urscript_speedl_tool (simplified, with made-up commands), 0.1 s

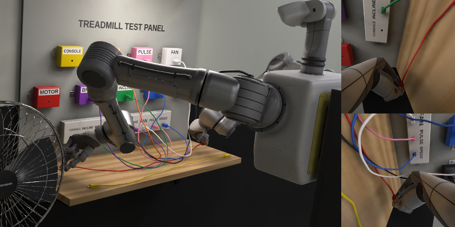R 195 537 2010, 45 71 55, -77 -1 64, 0, tips 17 41 134, 17 63 135, 7 49 68, -11 46 60. L -294 538 1538, -52 71 -48, 68 1 -73, 1, tips 17 -39 134, 17 -63 135, 7 -49 68, -11 -47 60. Base. Camera 588, 2 21 98, 100 -10 0

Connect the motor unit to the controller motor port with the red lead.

right: speedl(in_tool([-0.003, -0.046, -0.129, -0.24, 0.00, -0.24]), a=5)
right: rq_move(255)
right: set_thumb([0.000, 0.000, 0.000])
right: set_index([0.000, 0.000, 0.000])
right: set_middle([0.000, 0.000, 0.000])
right: set_ring([0.000, 0.000, 0.000])
left: speedl(in_tool([-0.031, -0.002, -0.045, 0.24, 0.00, 0.25]), a=5)
left: rq_move(255)
left: set_thumb([0.000, 0.000, 0.000])
left: set_index([0.000, 0.000, 0.000])
left: set_middle([0.000, 0.000, 0.000])
left: set_ring([0.000, 0.000, 0.000])
set_base([0.000, 0.000, 0.00])
